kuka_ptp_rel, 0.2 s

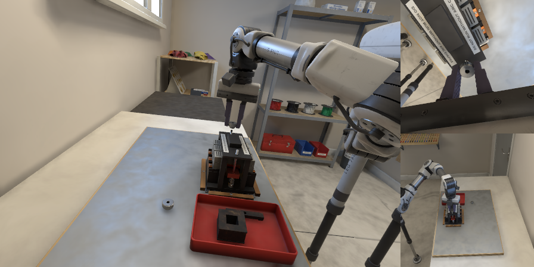R joints -58 111 68 118 61 98 -141, 614 -48 171, 0 0 -100, 96 -27 0, 24. Torso joints 555. Base. Camera 706 539 364, 0 -93 -38, -99 -5 10

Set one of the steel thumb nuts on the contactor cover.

PTP_REL {A1 -0.12, A2 -0.75, A3 1.49, A4 1.27, A5 1.29, A6 -1.32, A7 -0.30}
GRIP(12.1)
